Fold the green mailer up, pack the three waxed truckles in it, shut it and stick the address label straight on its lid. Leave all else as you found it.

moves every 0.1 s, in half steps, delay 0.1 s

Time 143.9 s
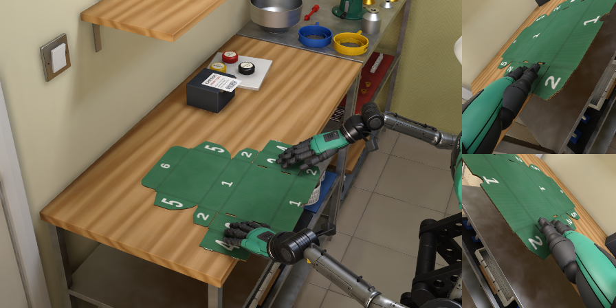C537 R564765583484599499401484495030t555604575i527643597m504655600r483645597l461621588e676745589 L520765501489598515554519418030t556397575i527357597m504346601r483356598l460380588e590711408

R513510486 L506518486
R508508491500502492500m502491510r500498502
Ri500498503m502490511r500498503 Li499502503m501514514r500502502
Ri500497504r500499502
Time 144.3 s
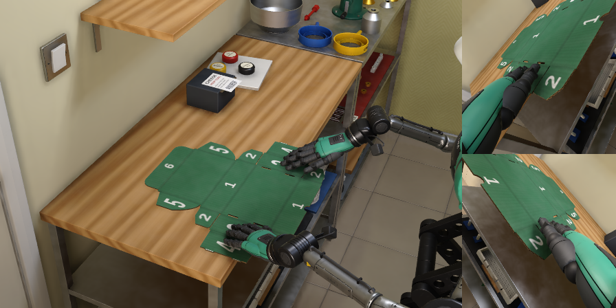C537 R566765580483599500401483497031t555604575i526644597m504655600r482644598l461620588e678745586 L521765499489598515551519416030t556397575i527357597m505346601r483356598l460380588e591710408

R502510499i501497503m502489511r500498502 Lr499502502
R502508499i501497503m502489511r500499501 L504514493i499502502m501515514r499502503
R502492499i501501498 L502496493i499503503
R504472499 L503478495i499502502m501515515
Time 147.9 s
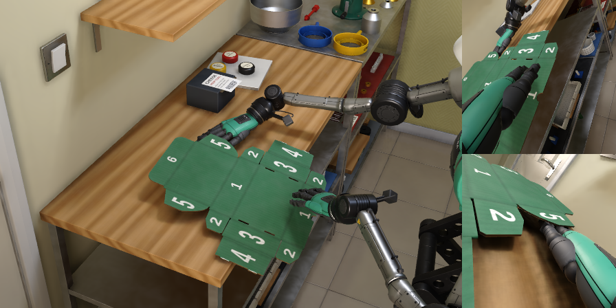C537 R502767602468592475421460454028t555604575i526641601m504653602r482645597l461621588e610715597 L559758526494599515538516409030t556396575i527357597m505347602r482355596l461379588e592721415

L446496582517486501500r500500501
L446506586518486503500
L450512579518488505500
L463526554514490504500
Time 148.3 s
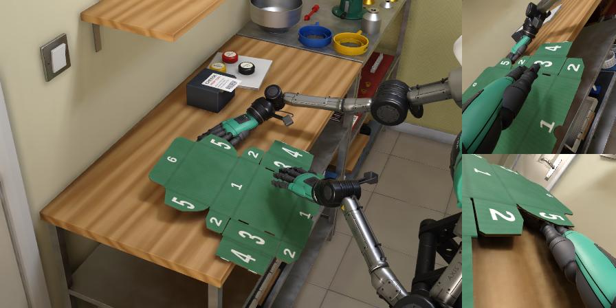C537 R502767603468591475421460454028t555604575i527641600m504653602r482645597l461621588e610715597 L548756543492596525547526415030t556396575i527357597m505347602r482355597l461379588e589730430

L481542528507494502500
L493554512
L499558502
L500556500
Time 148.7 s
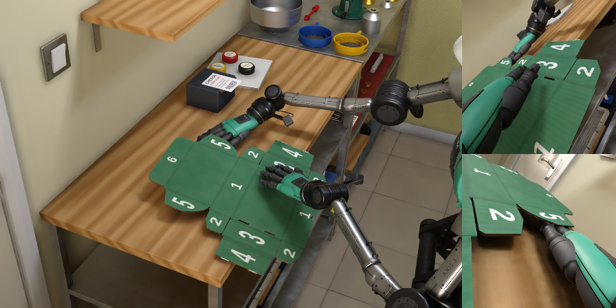C537 R502767603468591475421460454028t555604575i527641600m504653602r482645597l461621588e610715597 L543764551489595530550532419030t556396575i527357597m505347602r482355597l461379588e591735438

Rt500500499 L501554498500500500500r500500499
L503542497i500501501l499499499
Li499501502r501502503l499500500
R498500501t500501498 Li500501502r501505506l499501501
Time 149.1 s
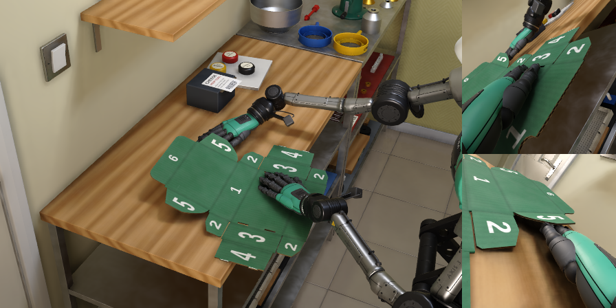C537 R503767602468592475421460453028t554604575i527641600m504653602r482645597l461621588e610715597 L542771551485593534549537421033t556396575i527354594m504343597r482351592l460375583e594737438

Rt501501498 Lr501506508l499502501
R499500498 Lt499500499i500504505m500506507r501505507
R499498488498496501500 Li500505506m500506508r501506507l499503503
R497498474498490501500t500501499 Li500505507m500507508r501509510l499503503
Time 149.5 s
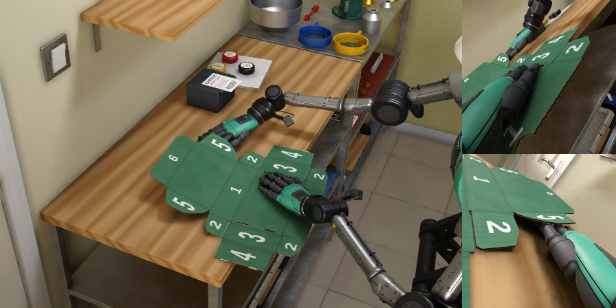C537 R503767602468592475421460454028t554604574i527641600m504653602r482645597l461621588e610716597 L542771551485592535548538421033t556396575i527353593m504342596r482351592l460375582e594737438

R495496466501484502500 Lt501500500i500506507m500507509r502509510l499503502
R496492464501482502500t503500499 Lt500499500i500505506m500508510l499503502
R503478474500480500500t506499499 Li500506506m500509510r502508509l499501500
R510462485500476500500 Lt499500500m501508509r502509509l499501500
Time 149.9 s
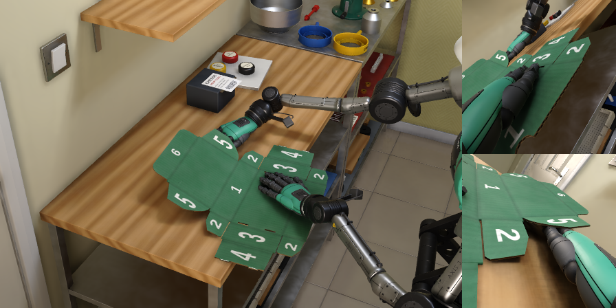C537 R502766596470591472426459447027t552605574i527641600m504653602r482645597l461621588e607713595 L542771552484592535548538421032t556396574i527355595m504344599r482353594l460376584e594737438

R517458487500474500500t505499499i500503496 Lt500501500i500505505r502509510l499500498
R523460485500474500500t506498499 Lt501500500i500505506m501509509l499500498
R529464485503472497500 Lt501500500l499499496
R534470486507472496500 Lm500510510r502510510
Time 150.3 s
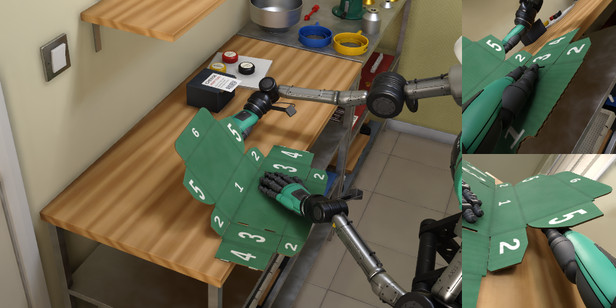C537 R506758593475591466437459434028t554605574i526641600m504653602r482645597l461621588e606710596 L542771552484592536548539421031t555396574i527356596m504345600r482353595l460376584e594737438

R537478485508474498500t504499499 Lm500510511r502511511l499498495
R541486484510474497500t506498499 Ll500500499
R544498487513480494500 Li499505505l501501503
R547512489515486494500t508497500 Lm500511512
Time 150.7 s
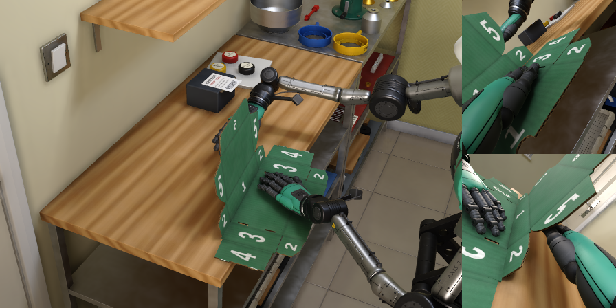C537 R514753589484594468451465421027t553605573i526641600m504653602r482645597l461621588e608713598 L542771552485592536548539421031t556396574i527356596m504345600r482353595l459375580e594737438

R543528490517490495500 Li499505505m500512512r502511512
R537538492519492495500t507497501 Li499506506m500512513l500502503
R529538494515494496500 Lm500513513r502512512l500501501
R524534495510496497500t504497502 Lr502512513l500501502
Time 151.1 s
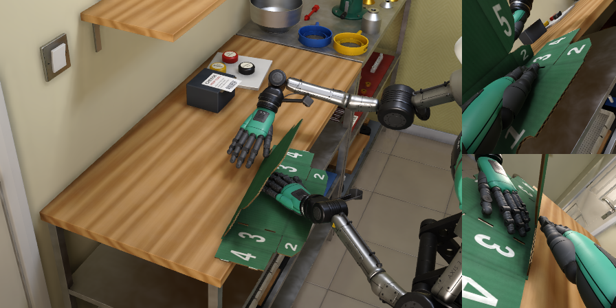C537 R524758587491597479456477413028t557604572i526641600m504653602r482645597l461621588e615721598 L542770552485592536548539422030t556396574i527356596m504345600r482354596l460376584e594737438

R514522498t504497503l499502497 Li499505506r502513512
Rt504496503 Li499506506m500513512r502513512l501501502
R490502503 Li499505506r502512512l501502502
R479488506499500502500l500502497 Lr502512512l501503503
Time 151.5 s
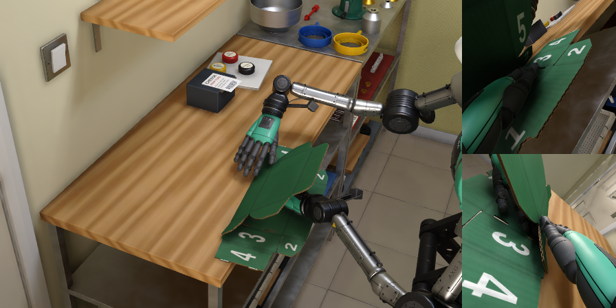C537 R528761587493598482456480412026t554606572i526641600m504653602r482645597l460621588e618724599 L542770552484592536548539422029t556396574i527357598m504346601r482355597l460377585e594737438

R465470510490504507500t505496504 Li499504505
R454458513482508509500t503497504 Lm500513512l500501500
R446468515479512508500t501499502 Li499504504
R442490516481516507500t505497501i500500499 Li499505505m501513513l500500499
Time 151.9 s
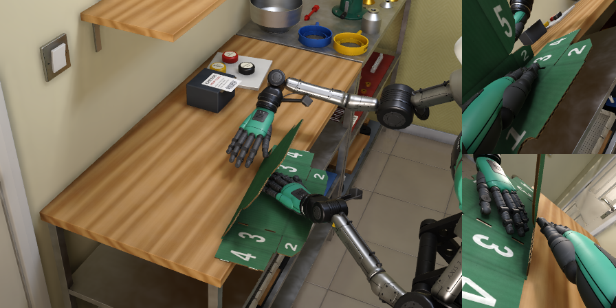C537 R521755588489596475454473415030t558602576i526641600m504653602r482645597l461621588e613718598 L542770552484592536548539421029t556396574i527357598m504347602r482355597l460378586e594737438

R439514519484528509500t502499501
R440528521488538508500t501499500i500500499 Li500504503r503513512l499499499
R453536524493536504500t496503498i501504495 Ll500501501
R470534525498530501500t496504497 Li500503503l500500501
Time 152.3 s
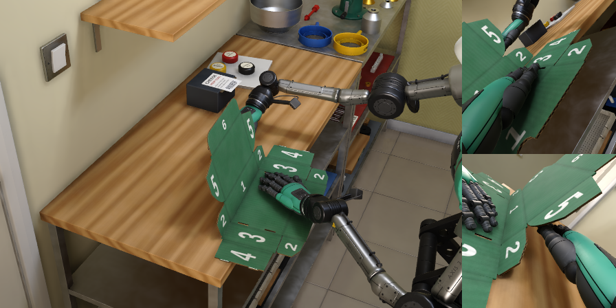C537 R509756591479592466441460430031t560600577i526639603m504653602r482645597l461621588e606710597 L542770552484592536548539422029t556396574i527357598m504346602r482355597l460377584e594737438

R494522539503522497500t496503498
R516508558507516494500 Li499503504l500501501
R533500580510516491500t500500499i500503496 Ll500500501
R543496594511516488500t500500499
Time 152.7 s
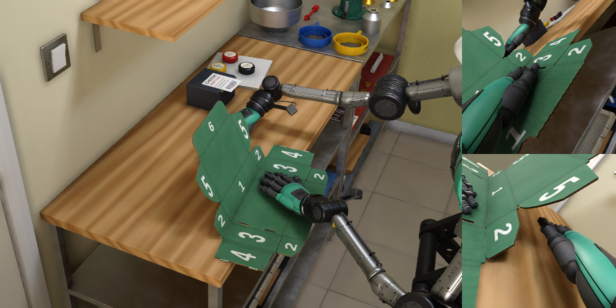C537 R507761600475592471429462440028t556604575i527641601m504653602r482645597l461621588e609713598 L542770552484592536548539422029t556396574i527357597m505346601r483355597l460377585e594737438

R548482580511512488500
R549466555509506489500 Li499503503m500514513l500500499
R556440530511496488500t500500501e548516538 Lr502513513l500500499
R566416512513490488500e549508540 Ll500501500e488496503
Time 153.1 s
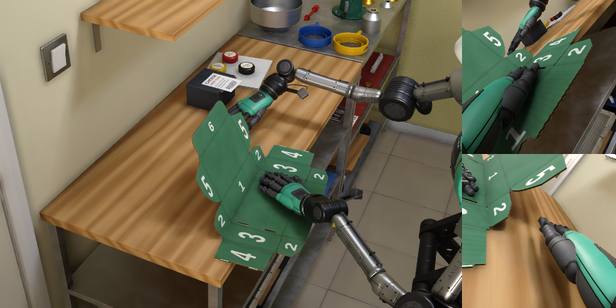C537 R518757617481596481421473445028t556604574i526641601m504653602r482645597l461621588e619718606 L542770552484592536548539422029t556396574i527357598m505346602r483355597l460377585e594737438

R572406504515488487500 Li499502503l500500499
R570404503515488487500
R554424501512490490500 Li499502502
R535450500506492492500 Li499502502l499499498
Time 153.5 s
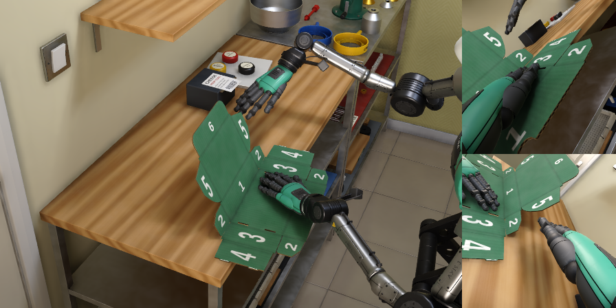C537 R534737619490599491424486436028t556604575i526641601m504653602r482645597l461621588e628719614 L542770552484592536548539422029t556396574i527357598m504347602r482355598l460378586e594737437

R517476501 Lr502512512
R502490501499498498500 Lr502512511l499499497
Li499502501l500499497
Ll500499496
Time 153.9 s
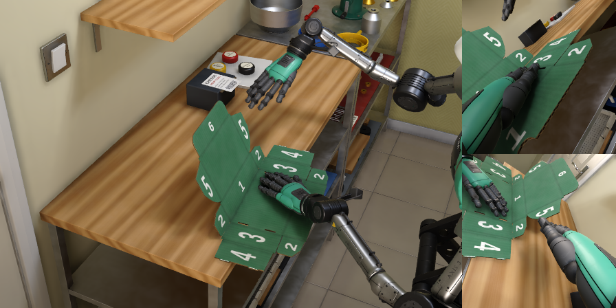C537 R539730619493600494426491433028t556604575i526641601m504653602r482645597l461621588e630717616 L542770552484592536548539422029t556396574i527357598m504347602r482355598l460378586e594737437

Li499501501l500498495
Lm500513513l499498495
Lr502513512l500500501
R496502501 Ll500499501
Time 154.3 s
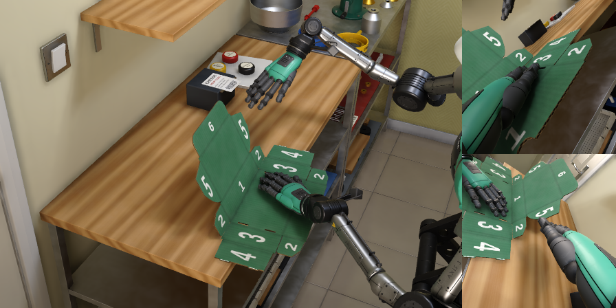C537 R539730619493600494426491433028t556604575i526641601m504653602r482645597l461621588e630717616 L542770552484592536548539422029t556396574i526357597m504346601r482355597l460376582e594737437

Ll500501502
Ll500502502
hold
Lr502514513
L505530495l500501501
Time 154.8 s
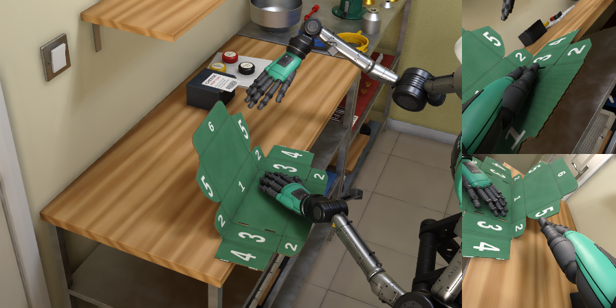C537 R539730619493600494426491433028t556604575i526641601m504653602r482645597l461621588e629717616 L542770552484592536548539422029t556396574i526357597m504346601r482355597l460377584e594737437

L501530496i500502502l500500501
L498530499488504489500m500514513
L492530502488506489500
L487530506487508489500i500501502r502514513
L484530509484508488500l500500499
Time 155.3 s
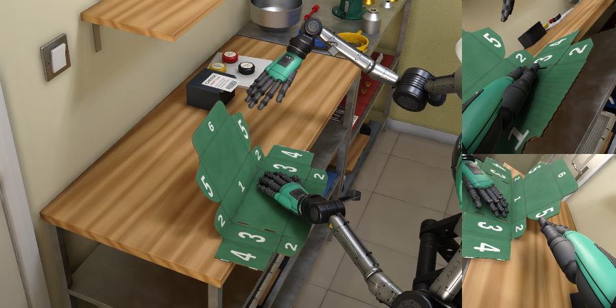C537 R539730618493600494426491433028t556604575i526641601m504653602r482645597l461621588e629717616 L541770552484591537546540421028t556396574i527358598m505348603r483356598l460377585e592736437

L482528509484508488500
L484528509486508487500l500500499
L485530506486508487500i499500500m498511510r500512511
L489530505i499500500l500500501
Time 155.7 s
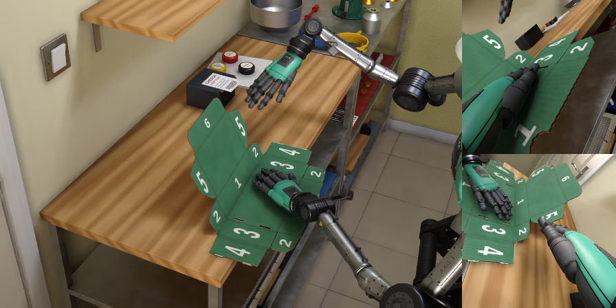C537 R539730619493600494426491433028t556604575i526641601m504653602r482645597l461621588e629717616 L537770555486591538541540418028t556396574i527358599m506349604r484357600l460377585e587734439

L492528502484504488500r499511511
Li500499499m497510510r499511510
Lm497510509r499510509
Li500499498m497509509r498510509
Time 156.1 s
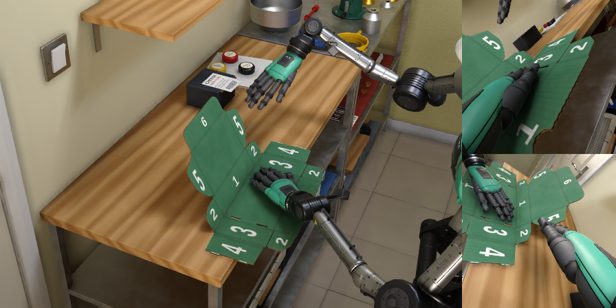C537 R539730619493600494426491433028t556604575i526641601m504653602r482645597l461621588e629717616 L536770555487592538539540417028t556396574i526357598m505348604r484357600l460377585e585732440

Li501498498r498509509
L498530499i500499499m497508508r498508508
L496530499486504487500
L493528498486506487500i500501501m497509509r498509509
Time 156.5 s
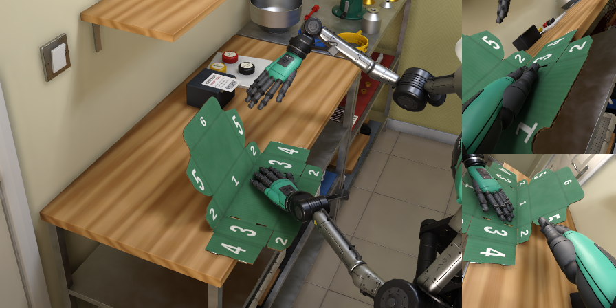C537 R539730619493600494426491433028t556604575i526641601m504653602r482645597l461621588e629717616 L536770555487592538538540417030t556396574i527355596m505347602r483356598l460377585e585732440

L489528497486510487500
L486530496487510489500r498509509
L486528496487508489500
L490528495l501502502
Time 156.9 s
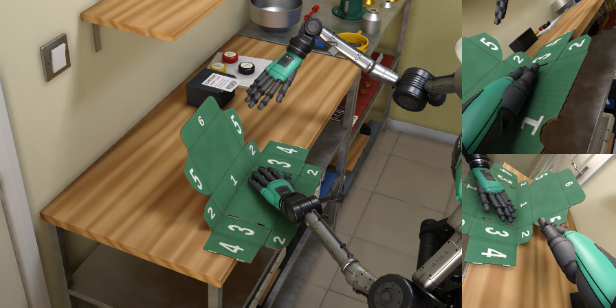C537 R539730619493600494426491433028t556604575i526641601m504653602r482645597l461621588e629717616 L534770555490592539533540414030t556396574i527356596m504346602r483355598l460377585e581729440

L495528495484502488500
L497528497l500501501
Ll500499499
Lr497509509l500499498
Rt503499500i500502498m500499501l500501499
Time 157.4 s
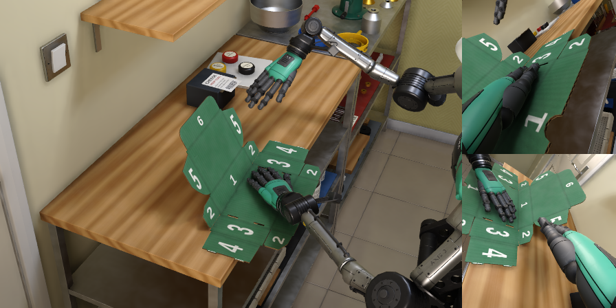C537 R539730619493600494426491433028t556604575i526641601m504653602r482645597l461621588e629717616 L533770555490592538531539414030t556396574i527356596m504346602r483355598l460377586e580728440

Rt515487507i497495505m499482514r500494506 Ll500500499
Rt522460525i492481516m499435523r502461522l502481513 Ll499500500
Rt507431541i490469521m501401494r505414510l510441514 Ll500500501
Rt468412543i492474516m502414459r507406467l517422486 Lr497509509
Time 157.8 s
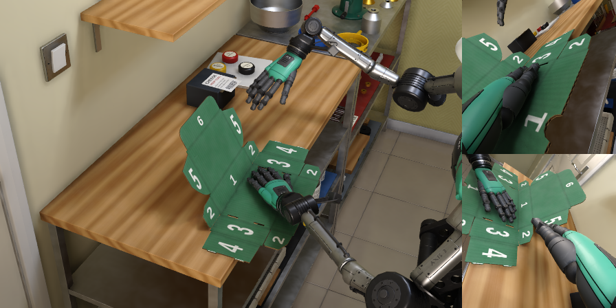C537 R539730619493600494426491433026t570591582i523635607m504629619r483634608l461618591e629717616 L533770555490592538531539414030t556396574i527356596m504346602r483355597l460377584e580728440

Rt444423527i497482509m500456455r506438448l514441460
Rt452454509i498492503l512477460
Rt475475498m501499491l505497483 Lm498511510r496510509
Rt488489497m501500494r500500496l502500494
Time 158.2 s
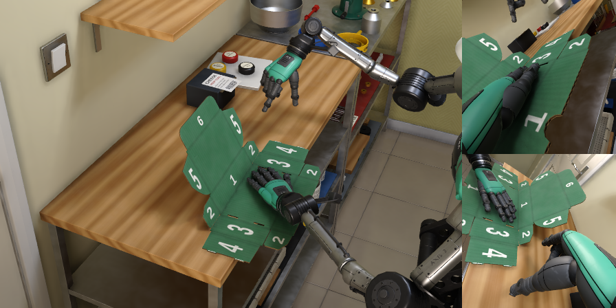C537 R539730619493600494426491433062t528498626i516606623m506544580r490540571l478539566e629717616 L533770555490592538531539414030t556396574i527356596m504346602r483355597l460377585e580728440

R498504499t493494498l500500497 L499520496
R502504491501496498500l500500498 L499500496
R509502481503492497500l500500499 L497478497m498511511
R513502467505488496500 L499456496m499511510r497509508
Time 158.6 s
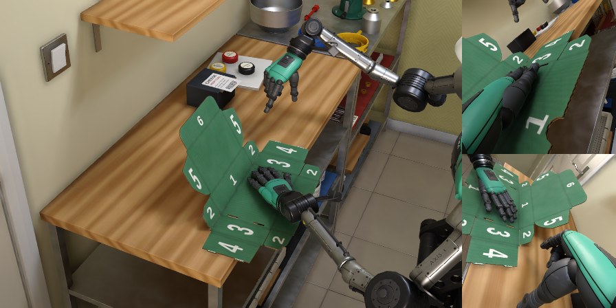C537 R539731618494600494427491432070t516488623i516602625m507544574r490540567l479539560e630717616 L534769555492593537532538413029t556396574i527356596m504348603r482357599l460377585e579728440

R517502451507484496500 L506448492492496494500r498506505
R517504435507480496500 L521456486495490495500m501497498r501496497e501492483
R512506424507480496500 L540474474495482497500m502490491r503493494e519504472
R500508419506480498500 L557482467493476498500m502490490r503492493
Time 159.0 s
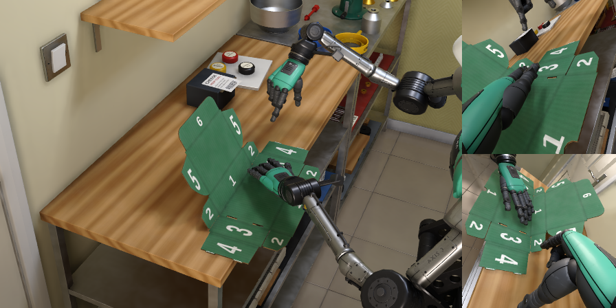C537 R542731608497600498435497424070t515487623i516601625m507544574r490540567l479539560e630719615 L535760553494594532536532412024t556396574i527356596m503357612r479364606l460377585e578725438

R487510418504480501500 L561486458494478500500m501494493r502494494
R474510418503482503500 L557490453494492500500m500497497
R468512418504484505500 L556496442494510500500
R464514419504484505500 L562500426492526500500
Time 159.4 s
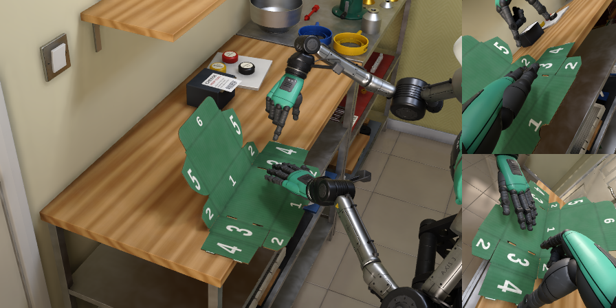C537 R540733590496600502447500415070t515487623i516601625m507544574r490540567l479539560e626721610 L547757544490596527547529417029t556396574i527356596m504347602r482355598l460377585e586727429

R465516421504486505500 L567502414492536502500
R465518421502488506500 L570502411492538500500
R464524423502490506500 L564506419492534500500
R463528427501492504500 L550516434494528500500
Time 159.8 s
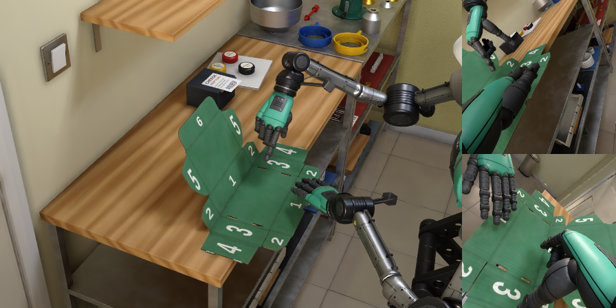C537 R532737573493600504456500410070t515487623i516601625m507544574r490540567l479539560e618721602 L561757527494597524527524407029t556396574i527356596m504347602r482355597l460377585e589713410

R465532435501494502500 L529534450498518499500
R468530447501496502500e479490479 L512558461502508499500
R476524461e485488490 L502568472504500499500
R485518475e491494492 L497560482
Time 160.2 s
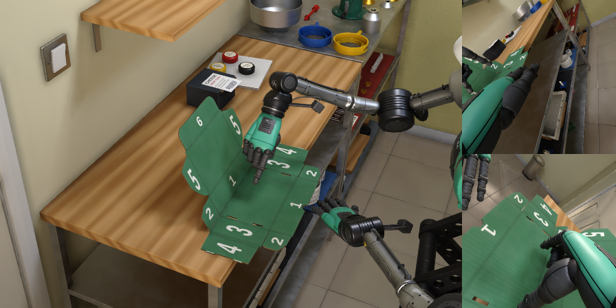C537 R524743559491599505461501408070t515487623i516601625m507544574r490540567l479539560e612720595 L569764515496597522514523404029t556396574i527356596m504347602r482355597l460377585e593701402

R489512484 L497540488502498499500
L500518494
L499504498
hold
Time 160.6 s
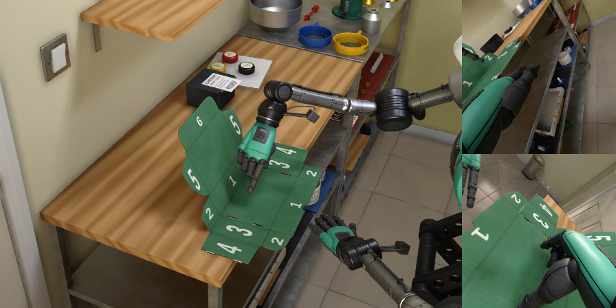C537 R521746555491599504461500408070t515487623i516601625m507544574r490540567l479539560e611719593 L568773512496597524515524404029t556396574i527356597m504347602r482355597l460377585e594703402

hold
hold
hold
R504498499
hold
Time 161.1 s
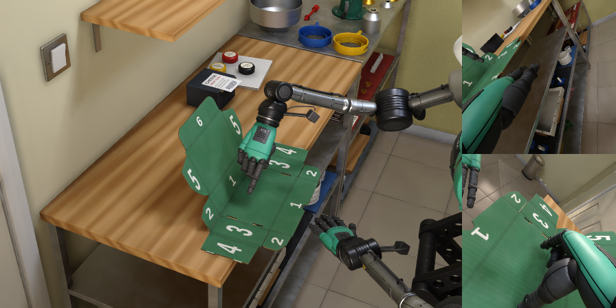C537 R521746555490599504461500408070t515487623i516601625m507544574r490540567l479539560e611719593 L568773512496597524515524404029t556396574i527356597m504347602r482355597l460377585e594703402

hold
R501500502
hold
R500502500
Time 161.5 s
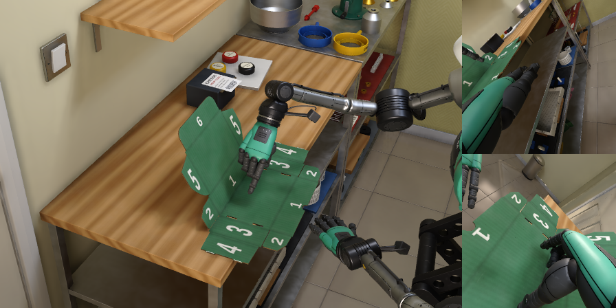C537 R522746555490599504461500408070t515487623i516601625m507544574r490540567l479539560e611719594 L568773512496597524515524404029t556396574i527356597m504347602r482355597l460377585e594703402

R501514496
R500530492500498500500
R500540492
R500540494
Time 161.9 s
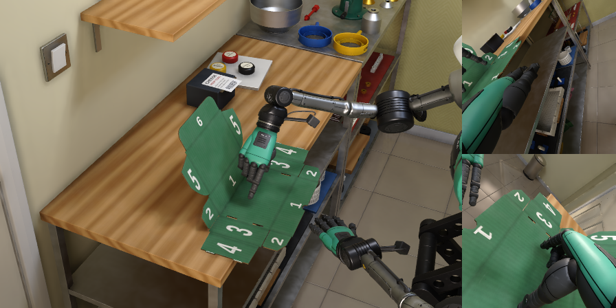C537 R522750554491599504462500408070t515487623i516601625m507544574r490540567l479539560e611720593 L568773512496597524515524404029t556396574i527356597m504347602r482355597l460377585e594703402

R501536496
R499530498
R500526500i500505498
R498526501501504498500i500506498 L496502501
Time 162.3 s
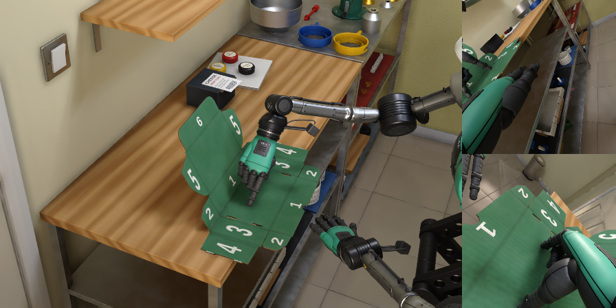C537 R522755553489599503462499408071t515487623i515601625m507544574r490540567l479539560e613722592 L568773512496597524515524404029t556396574i527356597m504347602r482355597l460377585e594703402

R497526503501508498500t501502501 L478500504500496500500
R497526503503508497500i501507498 L460498507500492500500
R497524505503508495500i501505498 L451496510500488500500
R497524505501506496500t503504502 L449492512498488501500
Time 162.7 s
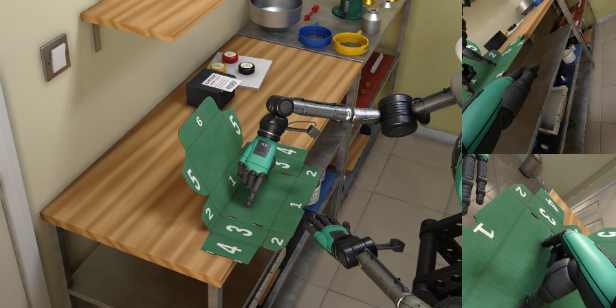C537 R521755553489599504458499409074t513486622i515606624m507544574r490540567l479539560e613723592 L563773513495597524519524405029t556396574i527356597m504347602r482355597l460377585e593704403

R497524503501504498500 L465478508498492501500
L482460503500496500500
Rt505505502 L489448505501496496500l497499497
Rt506505502i503500500 L487440512500494492500l497498496
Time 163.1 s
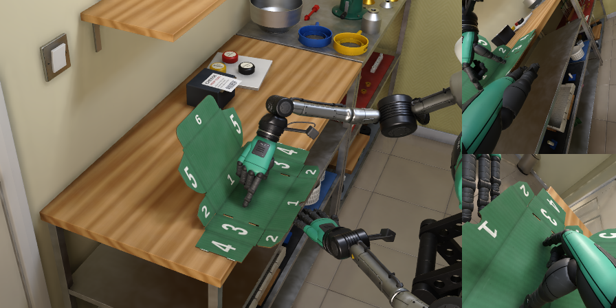C537 R521755553489599505456499410075t512486622i514608622m507544574r490540567l479539560e613723592 L558767514495597523524523406029t556396574i527356597m504347602r483355598l462379588e592705404

Rt506505502i503499501 L476442519501492487500l496496495
Rt507506502i503498501 L465450524501492487500l497495494
Ri503497502 L454464530501490487500l497495494
Rt509506503 L449480533502490485500l497496494
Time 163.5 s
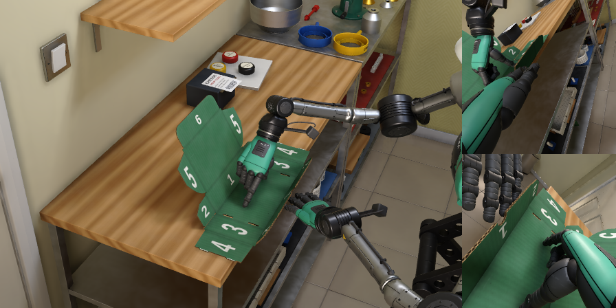C537 R521755554489599505456500410075t513486622i514609622m507544574r490540567l479539560e613723592 L554757518502597522532520407029t556396574i527356597m504347602r483356598l461379587e589705406

Rt506506503i504496502 L454498530502492487500r498499499l497497496
Rt507507503i504495502 L465514523501494489500r497499498
Rt509507502 L479530514500496494500l499498499
Ri504495502 L490538507r496498498l501501501
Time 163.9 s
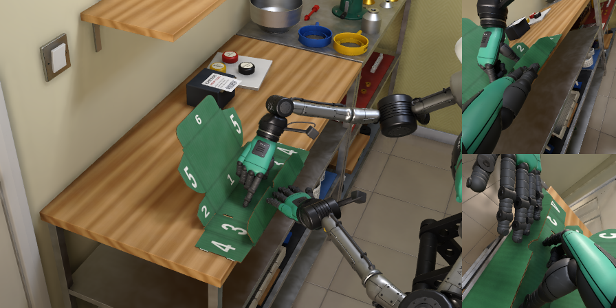C537 R521755553489599505456500410075t513486622i514608622m507544574r490540567l479539560e613723592 L546757523510597524538519410029t556396574i527356597m504347602r485355598l458376583e584710413

Rt509508502i504494502 L496530501r496500500l502502502
Rt509509503i504493503 L498514501r495502502l502502502
Ri504491503 L498494501r495504505l501501501
Ri504489504 L499476498r494504504l500501502
